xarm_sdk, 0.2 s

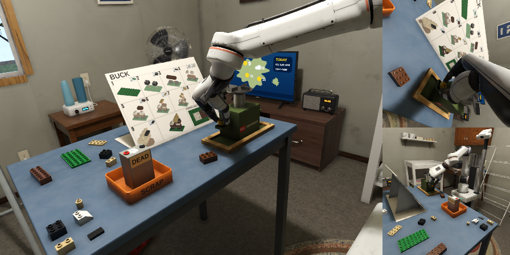R 612 102 98, 0 -49 -87, 100 -2 1, 10, tips 21 45 176, 22 88 178, 9 64 91, -14 59 81, -31 59 73. Base. Camera 70 690 398, 71 -60 -37, -67 -74 -9
arm.set_servo_cartesian([612.4, 102.2, 97.9, 179.7, 29.2, 88.8])
arm.set_gripper_position(60)
arm.move_thumb(21.4, 45.0, 176.0)
arm.move_index(22.2, 88.0, 178.3)
arm.move_middle(8.9, 63.6, 90.6)
arm.move_ring(-14.2, 59.2, 80.5)
arm.move_little(-31.0, 58.9, 73.0)
base.move(0.0, 0.0, 0.0)

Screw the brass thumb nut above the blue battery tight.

arm.set_servo_cartesian([613.2, 102.4, 97.6, 180.0, 29.8, 68.4])
arm.set_gripper_position(0)
arm.move_thumb(22.7, 58.1, 172.8)
arm.move_index(23.9, 73.6, 173.9)
arm.move_middle(8.8, 63.9, 89.7)
arm.move_ring(-14.8, 59.9, 80.5)
arm.move_little(-30.6, 59.0, 72.1)
base.move(0.2, 0.1, 0.0)
